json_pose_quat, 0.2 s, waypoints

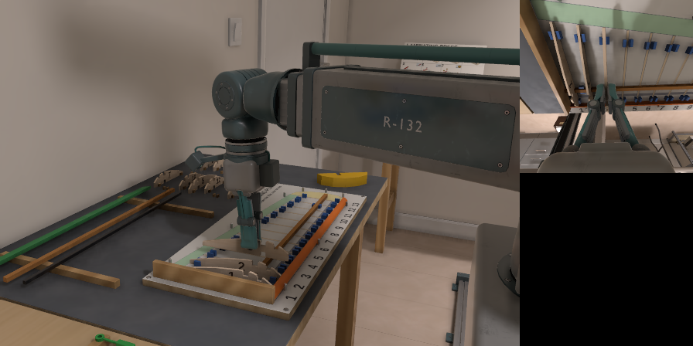R 470 -195 59, -7 0 -100, 0 -100 0, 3. Camera 171 502 397, 36 -89 -29, -92 -39 2
{"arm": {"position": [0.470, -0.195, 0.059], "rotation": [0.002, -0.999, 0.000, 0.036], "gripper": 0.003}}

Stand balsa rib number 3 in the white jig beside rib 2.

{"arm": {"position": [0.469, -0.194, 0.047], "rotation": [0.008, -1.000, 0.000, 0.029], "gripper": 0.000}}
